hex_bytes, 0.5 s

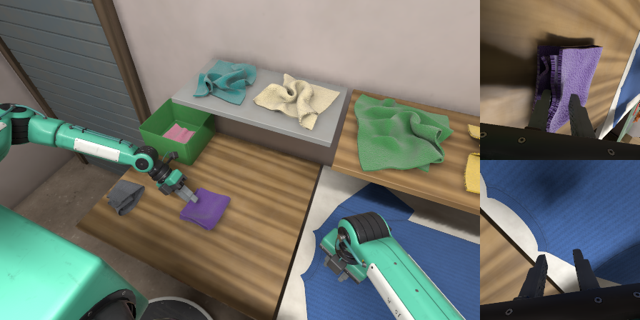R 236 678 219, 1 100 -1, 62 -1 -79, 36. L -177 766 486, 64 71 -28, 65 -70 -29, 25. Base. Camera 808, -1 75 66, 100 1 0

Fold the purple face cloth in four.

800800800800800800AD08027A0767800800800C5B800800800
